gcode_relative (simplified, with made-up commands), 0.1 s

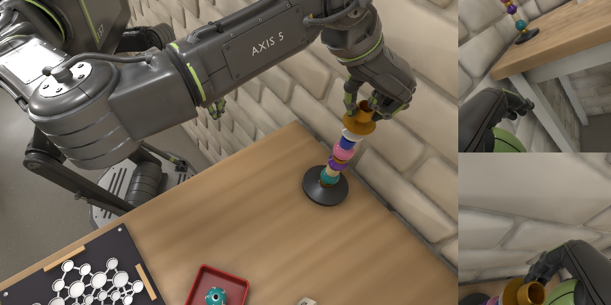R 620 -237 1162, 0 -1 -100, 100 3 0, 22, tips 14 28 124, 24 65 125, 6 65 124, -10 40 59, -21 40 53. L 288 -7 862, 16 -28 -95, -87 41 -27, 96, tips 15 12 123, 21 -106 124, 4 -106 125, -13 -107 122, -28 -104 102. Base. Camera 434 -613 1553, -6 56 -83, 99 11 1

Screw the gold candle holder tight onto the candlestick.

T1 G91 G1 X0.8 Y0.3 Z1.9 A-0.3 B-0.7 C-5.4 S7.6
T1 M100 (thumb) -2.2 -8.0 2.0
T1 M100 (index) 0.5 3.9 1.0
T1 M100 (middle) 0.3 3.5 1.8
T1 M100 (ring) 0.0 -1.1 1.1
